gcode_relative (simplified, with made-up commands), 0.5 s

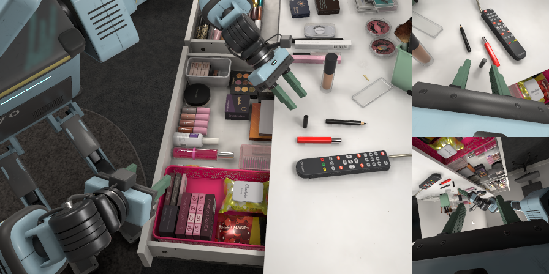R 501 112 1006, -41 71 -57, -87 -50 0, 60. L 448 545 835, 75 19 -63, 27 -96 3, 38. Camera 962 -23 1748, -50 30 -81, 61 79 -9

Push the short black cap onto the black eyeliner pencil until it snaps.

T2 G91 G1 X-10.3 Y-8.7 Z-11.9 A1.8 B-3.3 C-2.4 S38.1
